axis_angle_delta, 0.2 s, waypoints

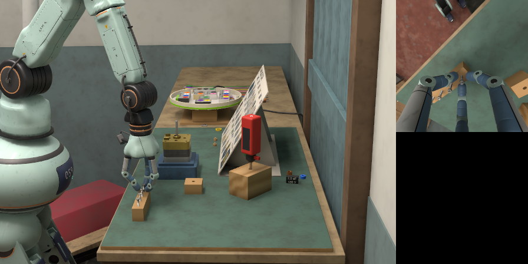R 352 -182 66, 0 -1 -100, 95 32 0, 18, tips 0 -17 146, 15 9 147, -14 8 146. Base. Camera 614 -1718 693, -7 95 -29, 100 6 -2

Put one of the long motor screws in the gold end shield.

position: 0.0 0.0 0.0; gripper: 0.9; thumb: 0.0 0.4 0.0; index: -0.4 -0.2 0.0; middle: 0.4 -0.2 0.0
base: 0.0 0.0 0.0
